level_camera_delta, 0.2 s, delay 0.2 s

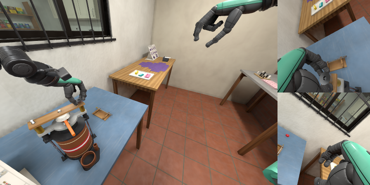R 235 21 384, -28 94 21, -75 -35 56, 30, tips 15 24 124, 24 69 126, 6 69 125, -10 40 66, -22 39 59. L -259 273 327, -1 100 -1, -20 -1 -98, 21, tips 15 -27 125, 24 -63 125, 6 -64 125, -10 -42 56, -22 -42 51. Base. Head -19 27. Camera 570, 2 56 83, 100 -4 0

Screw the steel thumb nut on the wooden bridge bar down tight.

R501501501500500500501t500500500i500501500m500500500r500500499l500500500 L502500500500590499485t502477493i499509497m500509496r500500500l500500500 B500500500
